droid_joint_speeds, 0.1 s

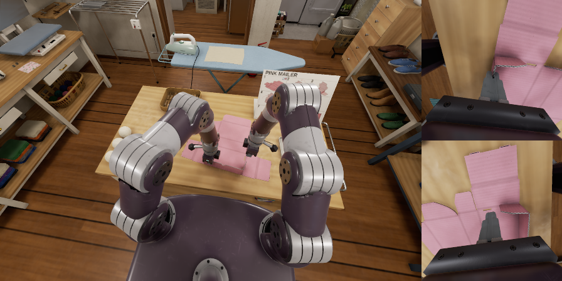R joints -8 43 21 99 2 16 -75, 436 -135 89, 0 1 -100, -99 16 0, 0. L joints -22 29 54 81 0 16 -78, 384 61 59, 0 0 -100, 98 -17 0, 2. Torso joints 827. Base. Camera 11 8 849, 53 7 -84, 13 -99 0

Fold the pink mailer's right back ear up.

[0.41, 0.42, -0.12, -0.51, 0.01, 0.22, -0.41, 1.00, 0.04, -0.05, 0.02, 0.02, 0.28, -0.01, -0.31, 1.00, 0.001, 0.000, 0.000, 0.00]
